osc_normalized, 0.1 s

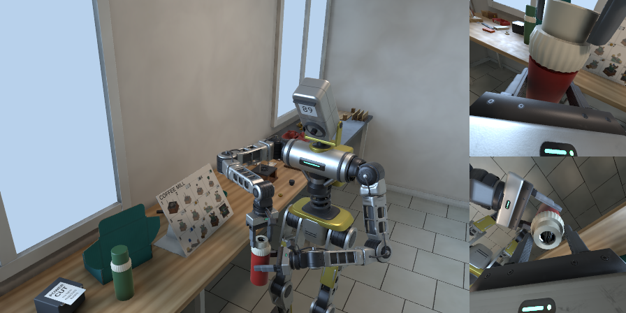R 461 -1 225, -1 0 -100, 94 -34 -1, 62. L 463 -5 131, 46 -87 -21, -88 -47 0, 69. Base. Camera 1380 613 1010, -72 -58 -38, -63 77 1

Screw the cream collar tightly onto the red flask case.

[0.000, 0.000, 0.000, 0.006, 0.002, 0.319, -0.14, 0.000, 0.000, 0.000, 0.000, 0.000, 0.000, -0.05, 0.000, 0.000, 0.000]
